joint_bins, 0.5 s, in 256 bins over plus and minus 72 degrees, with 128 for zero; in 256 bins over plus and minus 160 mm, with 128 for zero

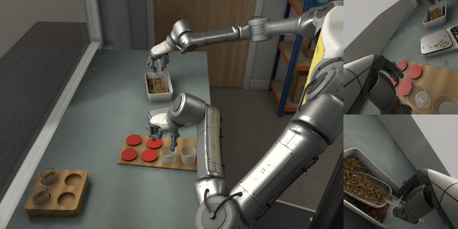R joints 45 48 -48 87 42 -55 16, 769 -313 79, 11 -21 -97, 89 45 1, 15, tips 16 35 134, 26 66 135, 7 66 135, -11 47 60. L joints 28 50 -47 133 27 -79 51, 539 179 102, 1 0 -100, -94 33 0, 65, tips 12 -10 134, 26 -91 135, 7 -92 136, -11 -44 71. Torso joints 726. Base. Camera 210 951 863, 29 -74 -61, -93 -36 0

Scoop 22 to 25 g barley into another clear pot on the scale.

133 128 137 109 175 130 104 1 128 128 128 128 128 128 128 128 128 128 128 128 126 127 126 128 126 131 125 160 128 128 128 128 128 128 128 128 128 128 128 128 128 128 128 128
